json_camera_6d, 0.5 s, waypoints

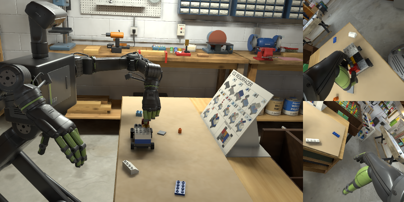R -231 137 709, -5 94 33, 97 12 -21, 96, tips 15 -12 123, 21 106 124, 4 106 125, -13 107 122, -28 104 102. L -26 90 1183, -10 89 44, -5 -44 89, 4, tips 16 -33 106, 18 -60 108, 7 -45 63, -11 -43 56, -22 -42 51. Base. Camera 563, 5 -94 -33
{"right": {"position": [-0.231, 0.137, 0.709], "rotation": [0.238, -0.313, 0.920, 0.970, 0.121, -0.209], "gripper": 0.096, "thumb": [0.015, -0.012, 0.123], "index": [0.021, 0.106, 0.124], "middle": [0.004, 0.106, 0.125], "ring": [-0.013, 0.107, 0.122], "little": [-0.028, 0.104, 0.102]}, "left": {"position": [-0.026, 0.090, 1.183], "rotation": [-0.994, -0.069, -0.085, -0.046, -0.444, 0.895], "gripper": 0.004, "thumb": [0.016, -0.033, 0.106], "index": [0.018, -0.060, 0.108], "middle": [0.007, -0.045, 0.063], "ring": [-0.011, -0.043, 0.056], "little": [-0.022, -0.042, 0.051]}, "base": [0.000, 0.000, 0.000]}

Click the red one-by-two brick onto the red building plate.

{"right": {"position": [-0.230, 0.137, 0.708], "rotation": [0.238, -0.312, 0.920, 0.970, 0.122, -0.209], "gripper": 0.096, "thumb": [0.015, -0.012, 0.123], "index": [0.021, 0.106, 0.124], "middle": [0.004, 0.106, 0.125], "ring": [-0.013, 0.107, 0.122], "little": [-0.028, 0.104, 0.102]}, "left": {"position": [-0.024, 0.089, 1.183], "rotation": [-0.994, -0.068, -0.088, -0.049, -0.446, 0.894], "gripper": 0.000, "thumb": [0.018, -0.049, 0.098], "index": [0.022, -0.041, 0.097], "middle": [0.007, -0.044, 0.063], "ring": [-0.010, -0.042, 0.056], "little": [-0.021, -0.041, 0.052]}, "base": [0.000, 0.000, 0.000]}
